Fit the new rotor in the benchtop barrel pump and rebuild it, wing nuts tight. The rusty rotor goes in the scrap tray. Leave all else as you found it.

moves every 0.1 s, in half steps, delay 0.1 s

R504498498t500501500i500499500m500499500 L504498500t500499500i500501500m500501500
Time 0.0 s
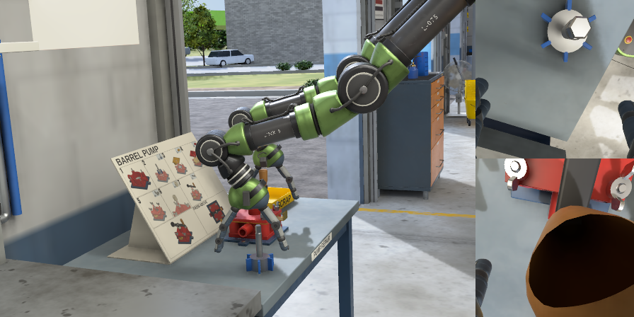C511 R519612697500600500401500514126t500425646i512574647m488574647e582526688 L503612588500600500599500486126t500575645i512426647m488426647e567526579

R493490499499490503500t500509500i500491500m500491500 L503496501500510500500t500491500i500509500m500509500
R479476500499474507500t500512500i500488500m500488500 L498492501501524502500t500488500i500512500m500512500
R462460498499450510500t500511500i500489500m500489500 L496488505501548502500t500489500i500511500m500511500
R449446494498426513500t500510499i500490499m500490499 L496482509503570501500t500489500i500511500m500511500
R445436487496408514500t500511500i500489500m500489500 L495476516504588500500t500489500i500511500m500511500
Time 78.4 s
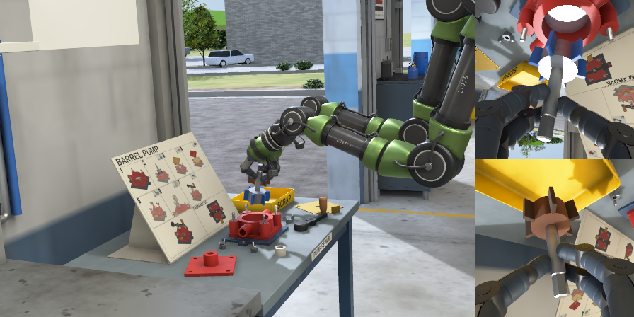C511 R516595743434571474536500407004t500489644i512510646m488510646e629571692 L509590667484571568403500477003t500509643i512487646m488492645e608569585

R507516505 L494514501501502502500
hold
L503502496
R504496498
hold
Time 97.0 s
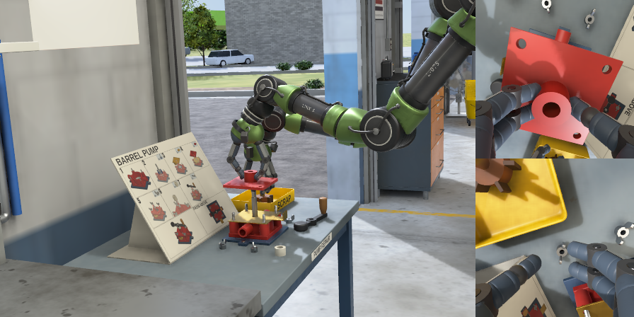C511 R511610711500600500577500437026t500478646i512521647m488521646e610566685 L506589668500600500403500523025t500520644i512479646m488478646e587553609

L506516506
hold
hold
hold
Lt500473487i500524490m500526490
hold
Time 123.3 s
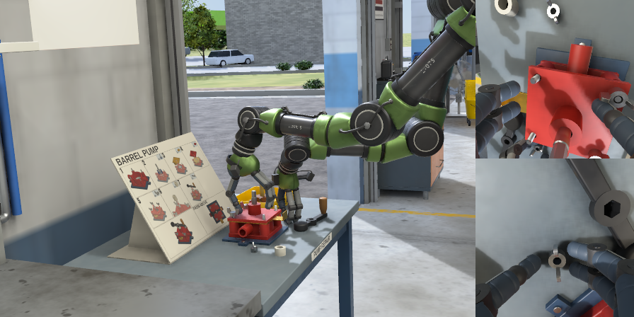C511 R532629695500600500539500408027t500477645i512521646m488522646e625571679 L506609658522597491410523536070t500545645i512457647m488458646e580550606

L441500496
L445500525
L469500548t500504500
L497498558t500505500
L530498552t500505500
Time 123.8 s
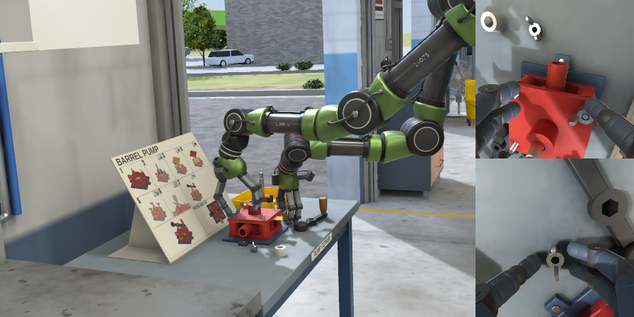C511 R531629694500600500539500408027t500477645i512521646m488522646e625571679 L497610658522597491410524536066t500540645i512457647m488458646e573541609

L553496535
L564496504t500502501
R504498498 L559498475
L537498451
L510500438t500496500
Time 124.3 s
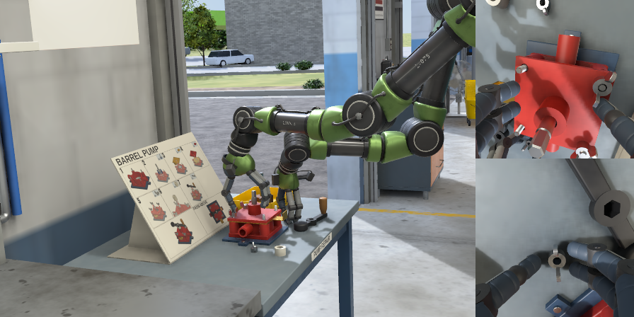C511 R532629695500600500539500408027t500477645i512521646m488522646e625571679 L505610664522597491410523536074t500549646i512457647m488458646e578545610

L477500444t500494500
L451500456
L441500487t500497500
L441500514
L461500542t500503499
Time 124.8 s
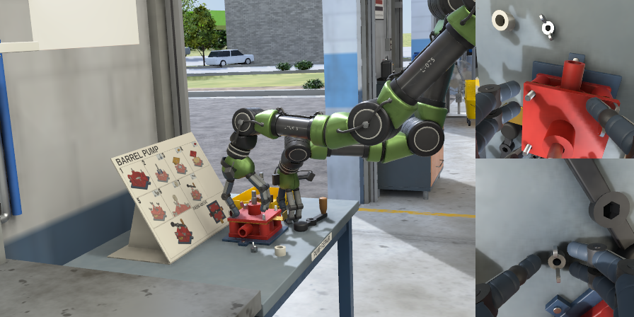C511 R532629694500600500539500408027t500477645i512521646m488522646e625571679 L501610655522597491410524536065t500539646i512457647m488458646e575545607

L487498557t500505499
L521496557
L548496542t500504500
L562496514
L562498485
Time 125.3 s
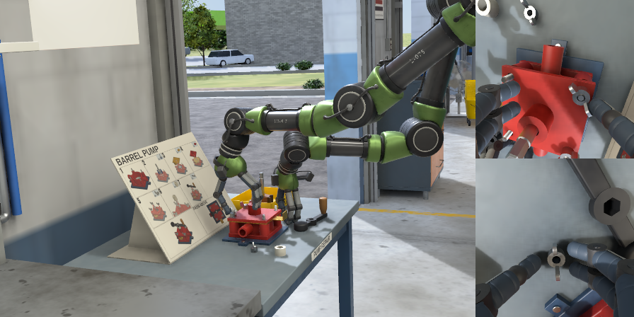C511 R531629695500600500539500408027t500477645i512521646m488522646e625571679 L500610664522597491410524535072t500546645i512457647m488458646e575542612

L544500456
L520500439t500497500
L488500440t500496501
L460500451t500495501
L443500479
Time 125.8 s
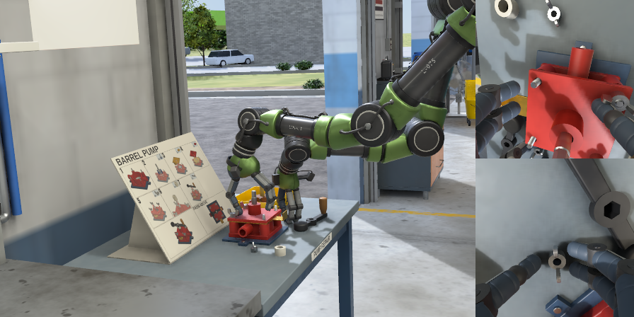C511 R532629695500600500539500408027t500477645i512521646m488522646e625571679 L506610658522597491410523536071t500546645i512457647m488458646e581550606

L440500503
L455500534
L478498553t500505500
L511496558
L540496549t500504499
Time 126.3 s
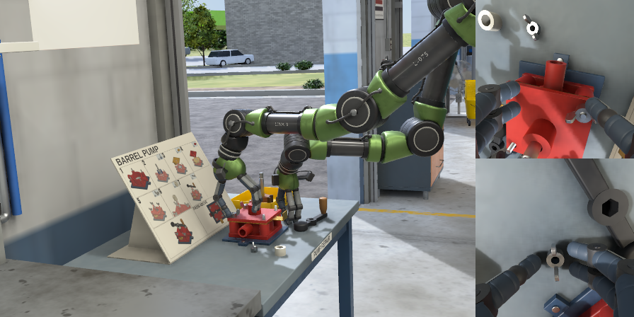C511 R531629694500600500539500408027t500477645i512521646m488522646e625571679 L497611658522597491410524536067t500541646i512457647m488458646e572540610

L555496527t500503499
L559498500
L548498476
L533500464t500497500
L518500458t500493501
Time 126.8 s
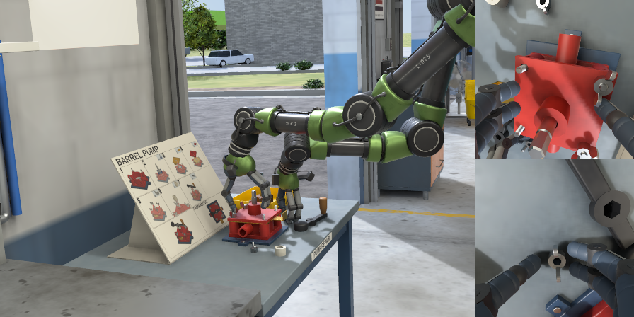C511 R532629695500600500539500408027t500477645i512521646m488522646e625571679 L505610663521597491410523536077t500552645i512457647m488458646e580547609

L506500460t500491501
L498500462t500491501
L490500465t500490500
L487502464t500489500
L485502465t500489500
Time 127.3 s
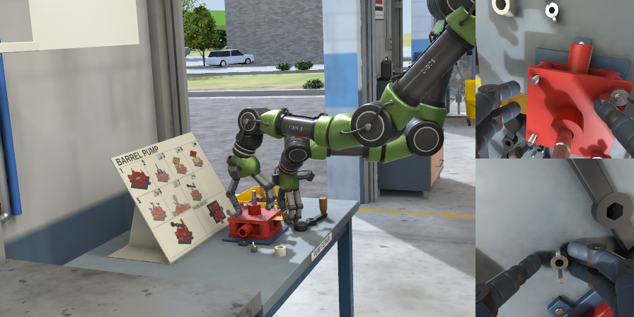C511 R532629695500600500539500408027t500477645i512521646m488522646e625571679 L507610660522597492411523539074t500549646i512457647m488458646e581550607

Lt500489500
L490500473497492499500t500493500
hold
hold
hold
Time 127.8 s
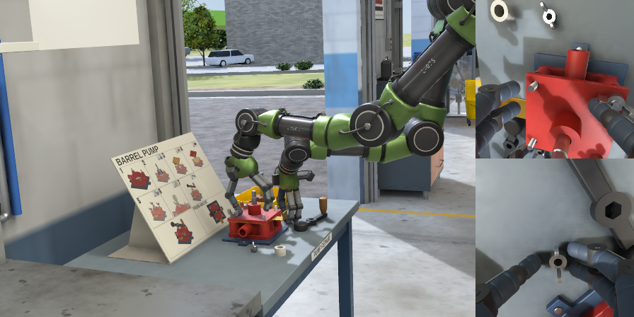C511 R532629695500600500539500408027t500477645i512521646m488522646e625571679 L506610659522597491411524540069t500543646i512457647m488458646e580549606

hold
hold
Lt500495499
R500498491
Lt500496499
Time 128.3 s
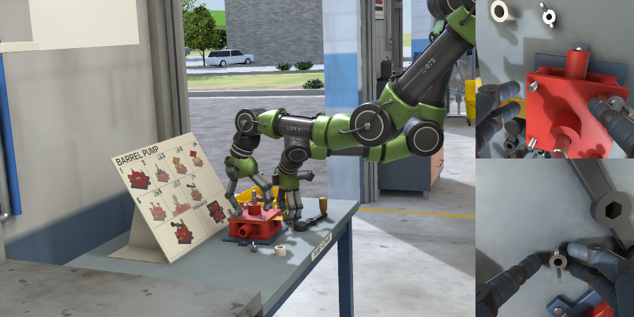C511 R532629695500600500539500408027t500477645i512521646m488522646e625571679 L506610659522597491412524540069t500543645i512457647m488458646e580549606

R500496491 Lt500496500
hold
L493500474
Lt500496500
Lt500497500
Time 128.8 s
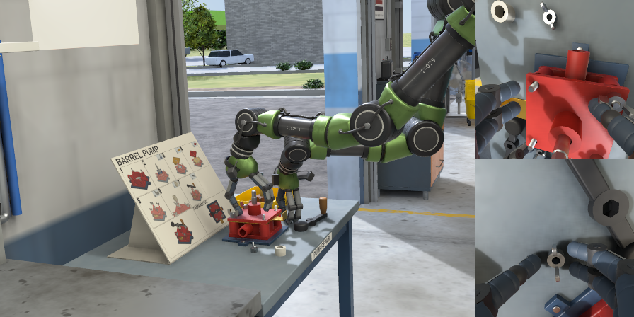C511 R532629694500600500539500408027t500477645i512521646m488522646e625571678 L506610658522597491412524540069t500543645i512457647m488458646e580549606

hold
R500500496t500505500i500496500m500496500 L495500478
L497500486
R500502496t500505500i500496500m500496500 L502500495
Rt500505500i500496500m500496500 L503498501t500497501
Rt500505500i500496500m500496500 L504488503
Rt500505500i500496500m500496500 L503474501
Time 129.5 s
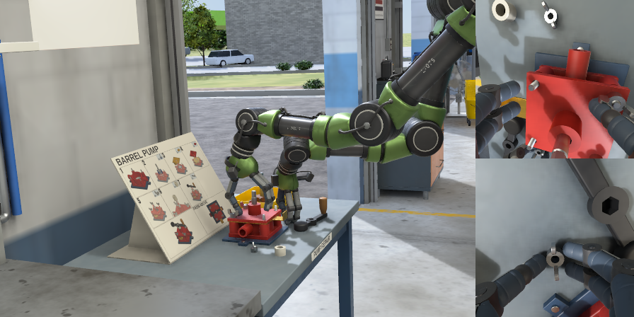C511 R531629694500600500539500408014t500485646i512516646m488516646e625571678 L506610659522597491411524538069t500543646i512457647m488458646e580549607

Rt500505500i500495500m500496500 L502456499
Rt500500499i500501500m500496500 L500442500
Rt500499499m500496500 L498448483500492504500t500501499
Ri500500499m500495500 L496466454501482511500t500503499
R502498499m500495500 L492494418504474516500
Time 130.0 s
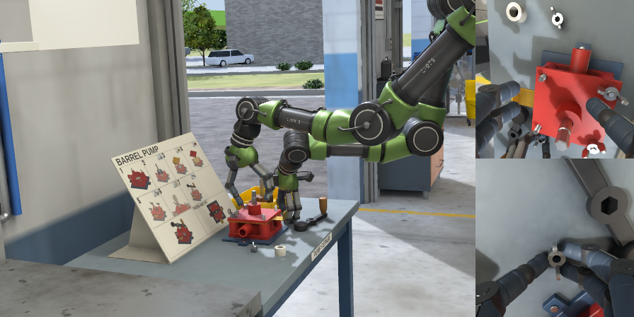C511 R531629694500600500539500408011t500485645i512516647m488511647e625571678 L506602658522597491409523535067t500541646i512457647m488458646e580549607

R501496497t500499500m500495500 L488518389504468520500
R501492497m500495500 L486536373505466522500
R501488497t500503499i500498499m500498499 L485544372503464523500
R502482499t500508497i500494498m500496497 L488542386503464523500
R502476499t500507498i500495499m500497498 L493532406502464521500
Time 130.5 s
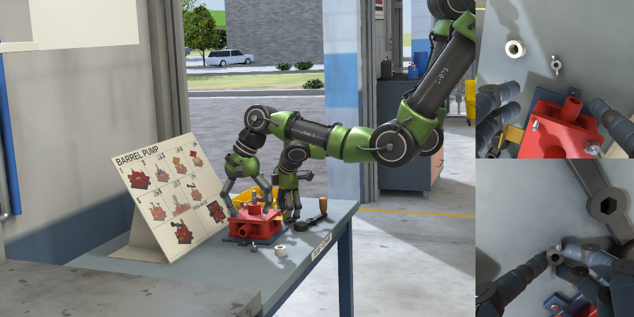C511 R531628694500600500539500408007t500486645i512515646m488506646e625571679 L503608636508600498401508513069t500544645i512457647m488458646e591561593

R501466497502496499500i500495499 L496520434503470519500
R497450490502486499500t500506498i500494498m500495498
R489432476500478500500t500507497i500493497m500494497
R481412456500474500500
R470406437500472500500t500508497i500492497m500493497
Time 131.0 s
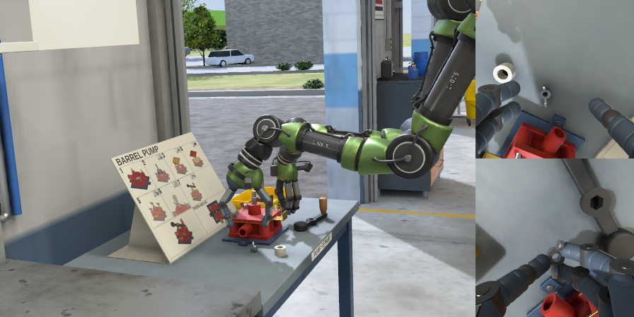C511 R530620692500600500545500411005t500487644i512514646m488506646e625571678 L502610628500600500400500500069t500544645i512457647m488458646e596565588

R460414417500470500500
R458434414500470500500t500509496i500492497
R461460419500470500500i500491497
R472486440500476500500m500493497
R485508463 L502498499
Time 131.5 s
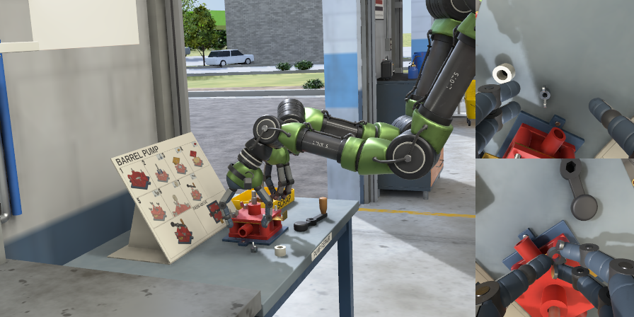C511 R522607676500600501563501422005t500488644i512514646m488506646e617569674 L502610627500600500400500500069t500544645i512457647m488458646e596565588

R493516483498492501500t500510497m500492497
R500514496t500510496i500490496
R502508499
hold
Rt500511496m500491496
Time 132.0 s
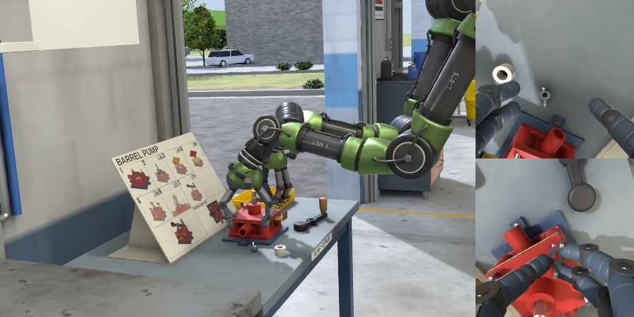C511 R521609674500600500566500425004t500488644i512514646m488506646e617569674 L502610627500600500400500500069t500544645i512457647m488458646e596565588

Ri500489496
Rt500511495
hold
hold
R504498503
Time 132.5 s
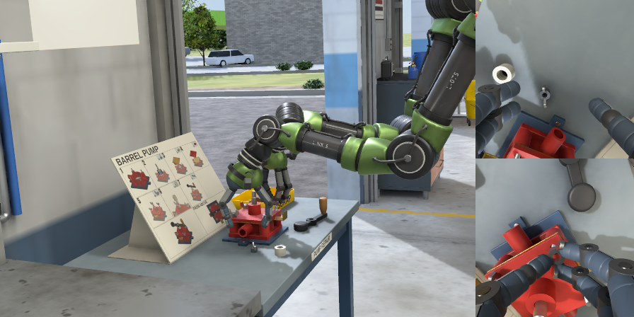C511 R521609674500600500566500425004t500488644i512514646m488506646e617569674 L502610627500600500400500500069t500544645i512457647m488458646e596565588

R503498505
hold
hold
R503500501
hold
hold
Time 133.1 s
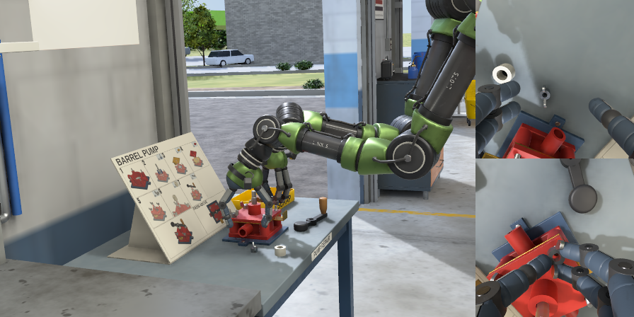C511 R521609675500600500566500425004t500488644i512514646m488506646e617569674 L501610627500600500400500500069t500544645i512457647m488458646e596565588

R500498500499500494500
R497500499498500483500
R495500498495500471500
R491502496496500463500
R492502498495500466500
R496502497497500477500
